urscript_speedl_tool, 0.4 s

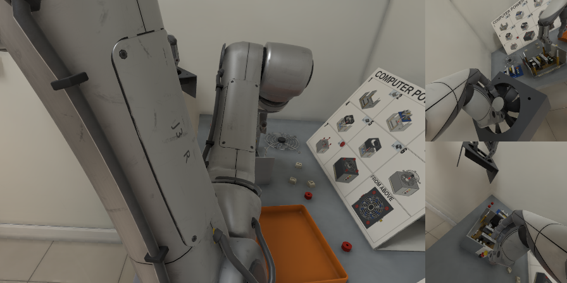R 104 315 539, 1 100 0, -4 0 100, 28, tips 15 29 134, 26 73 135, 7 72 135, -11 44 72. L -134 230 798, -1 100 0, -96 -1 -28, 22, tips 14 -24 134, 19 -76 135, 7 -49 67, -11 -47 60. Base. Camera 438, 3 50 86, 100 -7 0

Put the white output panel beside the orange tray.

speedl(in_tool([-0.002, -0.010, 0.077, -0.01, 0.00, -0.06]), a=5) # right
rq_move(188) # right
set_thumb([0.000, 0.000, 0.000]) # right
set_index([0.000, 0.000, 0.000]) # right
set_middle([0.000, 0.000, 0.000]) # right
set_ring([0.000, 0.000, 0.000]) # right
speedl(in_tool([0.000, 0.000, 0.000, 0.00, 0.00, 0.00]), a=5) # left
rq_move(240) # left
set_thumb([0.003, 0.000, 0.000]) # left
set_index([0.000, 0.000, 0.000]) # left
set_middle([0.000, 0.000, 0.000]) # left
set_ring([0.000, 0.000, 0.000]) # left
set_base([0.000, 0.000, 0.000])
